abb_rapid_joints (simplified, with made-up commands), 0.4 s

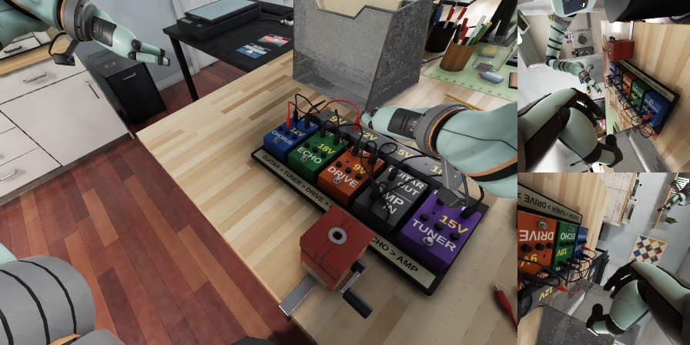R joints 133 49 -118 116 21 -40 66, 579 13 203, 85 -2 -53, 6 100 6, 14, tips 14 21 91, 14 58 91, 5 36 62. L joints 135 113 -115 89 -47 84 24, 497 427 300, 73 -23 -64, 29 96 -1, 20, tips 13 -17 91, 14 -62 92, 5 -37 62. Torso joints 165. Base. Head 28 38. Camera 187 43 484, 53 36 -76, 45 -89 -10
T_ROB_R: MoveAbsJ [133.2,48.8,-118.0,116.1,21.2,-40.4,65.7], v10, fine, tool0;
T_ROB_R: g_MoveTo 14.0;
T_ROB_R: Set_thumb [14.0,20.7,90.7];
T_ROB_R: Set_index [14.1,58.2,91.3];
T_ROB_R: Set_middle [5.2,36.3,62.1];
T_ROB_L: MoveAbsJ [134.6,113.5,-115.0,89.0,-46.9,84.0,24.0], v10, fine, tool0;
T_ROB_L: g_MoveTo 19.8;
T_ROB_L: Set_thumb [13.4,-16.7,90.8];
T_ROB_L: Set_index [13.7,-61.6,91.6];
T_ROB_L: Set_middle [5.2,-36.7,62.4];
Set_torso [164.9];
Set_base [0.0,0.0,0.0];
Set_head [27.6,38.2];

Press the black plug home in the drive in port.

T_ROB_R: MoveAbsJ [130.9,41.9,-120.1,111.2,23.2,-44.6,66.6], v150, fine, tool0;
T_ROB_R: g_MoveTo 14.3;
T_ROB_R: Set_thumb [14.1,20.6,90.7];
T_ROB_R: Set_index [13.7,58.3,91.3];
T_ROB_R: Set_middle [5.3,36.3,62.2];
T_ROB_L: MoveAbsJ [134.7,113.6,-114.9,89.1,-47.1,84.1,24.2], v10, fine, tool0;
T_ROB_L: g_MoveTo 19.4;
T_ROB_L: Set_thumb [13.2,-16.6,90.8];
T_ROB_L: Set_index [13.6,-61.6,91.6];
T_ROB_L: Set_middle [5.2,-36.7,62.5];
Set_base [-0.2,-0.1,0.0];
